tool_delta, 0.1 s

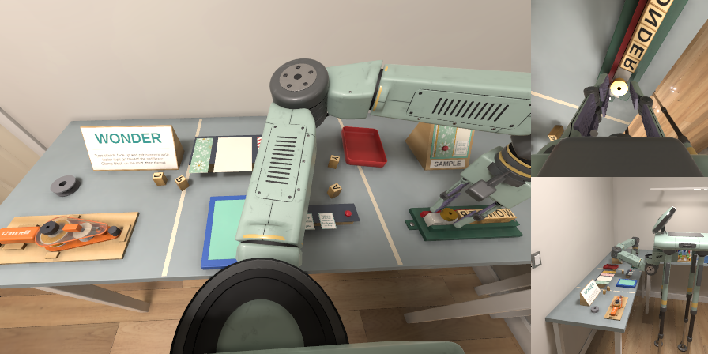R 399 397 217, 0 100 0, 45 0 -89, 34. Base. Head -3 52. Camera 460, 0 79 62, 100 0 0

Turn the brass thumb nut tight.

R500499500500500442507 B500500500 E499499
